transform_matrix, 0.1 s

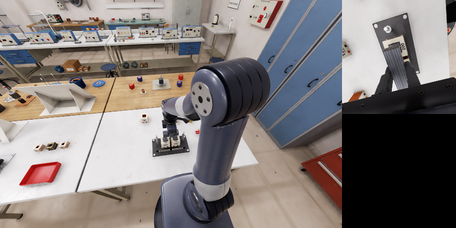R 390 93 165, 0 -1 -100, -100 -2 0, 28. Base. Head -8 48. Camera 19 144 750, 66 -9 -74, -14 -99 0
matrix: 0.020 -1.000 -0.003 0.390 -1.000 -0.020 -0.007 0.093 0.007 0.003 -1.000 0.165; gripper: 0.028
base: 0.000 0.000 0.000
head: -0.139 0.836

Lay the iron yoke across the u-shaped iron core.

matrix: 0.000 -1.000 0.005 0.391 -1.000 0.000 0.000 0.095 0.000 -0.005 -1.000 0.142; gripper: 0.000
base: 0.000 0.000 0.001
